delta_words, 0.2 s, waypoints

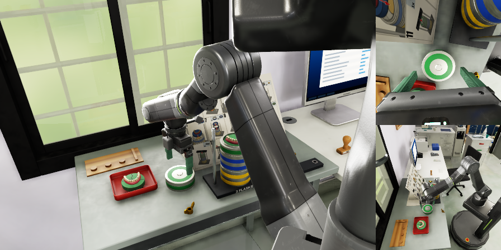R -70 603 840, 0 100 0, 59 0 -80, 110. Camera 684, -3 48 88, 100 7 0

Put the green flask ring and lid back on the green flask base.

R left 1 down 6 tipaway 0
